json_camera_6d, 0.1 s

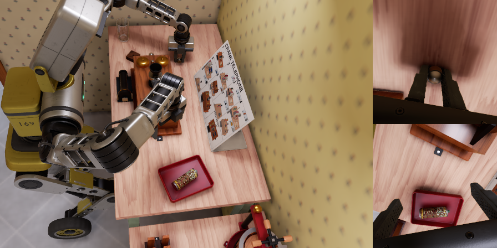R -64 4 1106, -10 55 83, 69 -56 46, 110. L -33 -301 1518, -10 55 83, 99 1 11, 22. Base. Camera 1844, 10 -55 -83
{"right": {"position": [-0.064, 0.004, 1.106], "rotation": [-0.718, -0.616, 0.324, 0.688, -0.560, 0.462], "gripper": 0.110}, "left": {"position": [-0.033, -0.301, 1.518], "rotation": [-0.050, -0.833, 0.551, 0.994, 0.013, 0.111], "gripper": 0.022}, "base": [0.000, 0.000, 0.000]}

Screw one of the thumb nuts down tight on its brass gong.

{"right": {"position": [-0.064, 0.004, 1.106], "rotation": [-0.718, -0.616, 0.324, 0.688, -0.560, 0.462], "gripper": 0.110}, "left": {"position": [-0.031, -0.312, 1.501], "rotation": [-0.068, -0.833, 0.549, 0.993, -0.001, 0.120], "gripper": 0.000}, "base": [0.000, 0.000, 0.000]}
